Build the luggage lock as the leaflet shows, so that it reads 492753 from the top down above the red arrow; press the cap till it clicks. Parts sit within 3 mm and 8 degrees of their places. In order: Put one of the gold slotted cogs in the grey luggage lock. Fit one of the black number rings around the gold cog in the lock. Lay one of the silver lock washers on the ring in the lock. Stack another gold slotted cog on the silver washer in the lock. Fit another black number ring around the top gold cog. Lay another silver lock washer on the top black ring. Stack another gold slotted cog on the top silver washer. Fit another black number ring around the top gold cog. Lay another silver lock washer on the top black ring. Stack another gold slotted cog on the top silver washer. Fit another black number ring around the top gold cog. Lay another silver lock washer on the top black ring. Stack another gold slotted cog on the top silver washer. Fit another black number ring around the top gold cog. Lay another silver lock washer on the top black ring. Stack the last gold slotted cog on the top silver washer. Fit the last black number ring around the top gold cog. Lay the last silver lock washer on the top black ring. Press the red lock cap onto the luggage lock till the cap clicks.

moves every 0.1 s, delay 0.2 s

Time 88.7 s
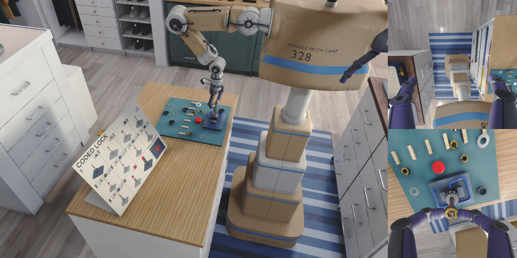C546 R527739525500600500554500584018t500481630i500515630e485629533 L623617404500600499403500523126t500575646i500426647e664563456

R501513501
R501517501
R502519501
R502515500
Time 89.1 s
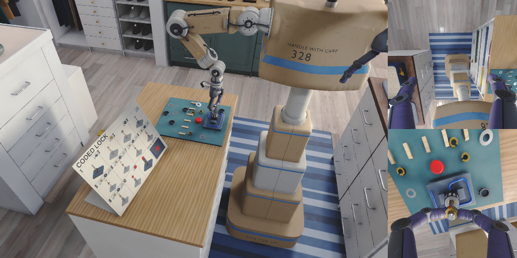C546 R527744525500600500554500584018t500481630i500515630e485634532 L623617404500600499403500523126t500575646i500426647e664563456

R501511500
R501508501
R501506501
R501503501
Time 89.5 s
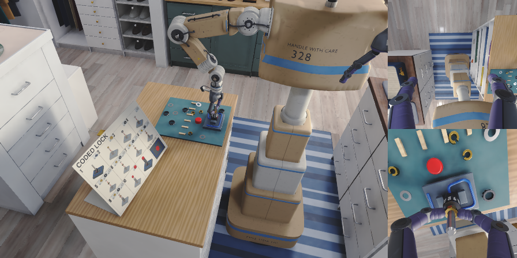C546 R527750525500600500554500584018t500481630i500515630e486640531 L623617404500600499403500523126t500575646i500426647e664563456

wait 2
Rt500501499i500497499
R501500501t500500501i500499500
R501499501t500498500i500502500
R501498501t500496500i500504500
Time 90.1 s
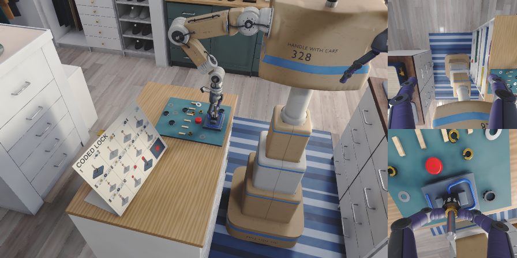C546 R528751525500600500554500584018t500481630i500515630e486641531 L623617404500600499403500523126t500575646i500426647e664563456

R499497501t500490500i500512500
R495494502t500488500i500516500
R487486505500501500500t500491501
R476477508500502500500t500496501i500507500
